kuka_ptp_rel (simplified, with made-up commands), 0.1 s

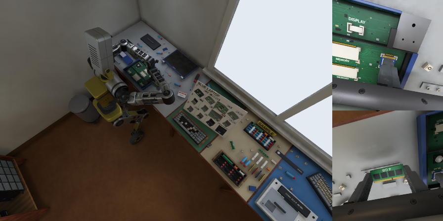R joints 110 49 -113 127 96 -76 -105, 339 -169 78, 0 1 -100, 0 100 1, 67. L joints 84 9 -93 89 84 -86 80, 411 -31 26, 0 0 -100, -1 -100 0, 0. Torso joints 294. Base. Camera -90 -823 1268, 26 32 -91, 74 -67 -2

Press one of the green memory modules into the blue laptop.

R: PTP_REL {A1 0.03, A2 0.02, A3 0.00, A4 0.10, A5 -0.03, A6 0.00, A7 0.09}
R: GRIP(56.6)
L: PTP_REL {A1 0.36, A2 0.10, A3 0.34, A4 0.29, A5 0.30, A6 -0.40, A7 0.13}
